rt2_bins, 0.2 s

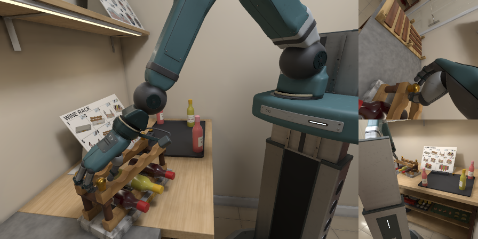R 639 -143 182, 13 -38 -92, 97 24 3, 31, tips 15 24 124, 21 70 125, 4 69 125. Base. Camera 668 268 462, -50 -80 -34, -83 55 -4

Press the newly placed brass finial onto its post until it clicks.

0 128 128 134 128 128 128 174 128 128 128 128 128 128 128 128 128 128 128 128
